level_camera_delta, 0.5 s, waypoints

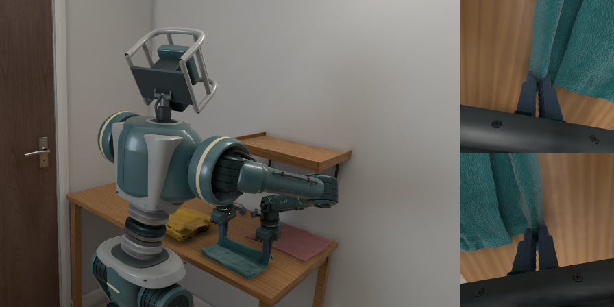R 198 704 1304, 4 100 7, 62 -8 78, 6. L 31 706 1432, 5 100 8, -61 10 -78, 6. Base. Camera 754, 2 24 97, 100 -8 0

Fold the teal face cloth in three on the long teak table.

R473480465510501492502 L476481470510500492502 B500500500
